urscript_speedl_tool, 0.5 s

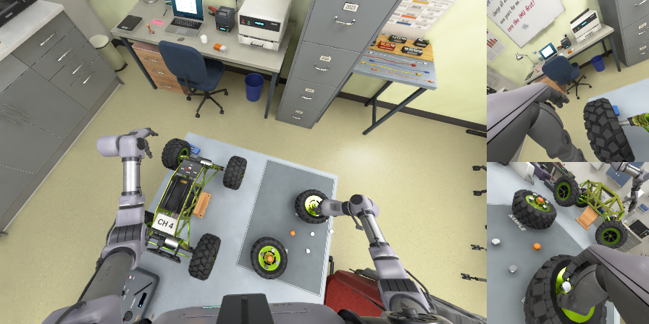R 421 911 63, 1 100 2, -100 0 8, 24, tips 15 27 124, 22 67 125, 5 67 125, -11 40 66, -27 38 60. L -439 700 361, 0 100 0, 4 0 -100, 96, tips 15 12 123, 26 -105 124, 5 -106 125, -16 -106 122, -40 -102 103. Base. Camera 1773, 0 93 36, 100 0 0

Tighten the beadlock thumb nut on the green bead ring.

speedl(in_tool([0.000, -0.003, 0.005, -0.01, 0.01, -2.07]), a=5) # right
rq_move(211) # right
set_thumb([0.000, 0.008, 0.000]) # right
set_index([0.001, -0.010, 0.000]) # right
set_middle([0.000, -0.012, 0.000]) # right
set_ring([0.000, 0.000, 0.000]) # right
set_little([0.000, 0.000, 0.000]) # right
speedl(in_tool([0.000, 0.000, 0.000, 0.00, 0.00, 0.00]), a=5) # left
rq_move(0) # left
set_thumb([0.000, 0.000, 0.000]) # left
set_index([0.000, 0.000, 0.000]) # left
set_middle([0.000, 0.000, 0.000]) # left
set_ring([0.000, 0.000, 0.000]) # left
set_little([0.000, 0.000, 0.000]) # left
set_base([0.000, 0.000, 0.000])
